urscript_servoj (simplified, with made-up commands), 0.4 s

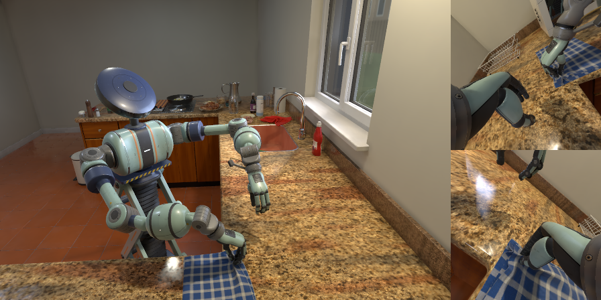R joints 68 12 -48 56 62 -68 -20, 718 -52 20, 2 1 -100, 65 76 2, 0, tips 14 38 125, 20 52 125, 4 51 125, -13 47 121. L joints 100 34 -96 81 85 -53 21, 681 119 126, 3 -2 -100, -86 50 -3, 39, tips 15 -20 124, 21 -74 125, 4 -74 125, -12 -75 122. Torso joints 387. Camera 1242 -621 771, -64 66 -39, 73 68 -3
right: servoj([1.1888, 0.2149, -0.8454, 0.9849, 1.0885, -1.1938, -0.3475])
right: rq_move(255)
right: set_thumb([0.014, 0.038, 0.125])
right: set_index([0.020, 0.052, 0.125])
right: set_middle([0.004, 0.051, 0.125])
right: set_ring([-0.013, 0.047, 0.121])
left: servoj([1.7492, 0.5945, -1.6805, 1.4163, 1.4852, -0.9313, 0.3617])
left: rq_move(151)
left: set_thumb([0.015, -0.020, 0.124])
left: set_index([0.021, -0.074, 0.125])
left: set_middle([0.004, -0.074, 0.125])
left: set_ring([-0.012, -0.075, 0.122])
set_torso([0.387])

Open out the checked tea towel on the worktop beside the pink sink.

right: servoj([1.1905, 0.2232, -0.8413, 0.9902, 1.0935, -1.2011, -0.3501])
right: set_thumb([0.019, 0.072, 0.107])
right: set_index([0.019, 0.033, 0.116])
right: set_middle([0.005, 0.042, 0.120])
right: set_ring([-0.012, 0.048, 0.122])
left: servoj([1.7489, 0.5937, -1.6804, 1.4147, 1.4856, -0.9314, 0.3609])
left: rq_move(149)
left: set_thumb([0.015, -0.019, 0.124])
